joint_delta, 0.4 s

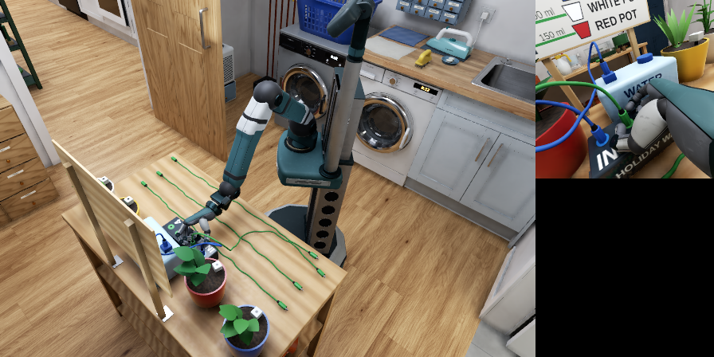R joints -54 40 112 -42 70, 419 559 58, -6 88 -47, 99 9 4, 15, tips 17 25 106, 17 69 108, 6 42 70. Torso joints 517. Base. Camera 171 1245 1038, 1 -73 -69, -100 -6 4

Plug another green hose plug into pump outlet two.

R511467536499484497t501502499i501498500m500501503 B500500500
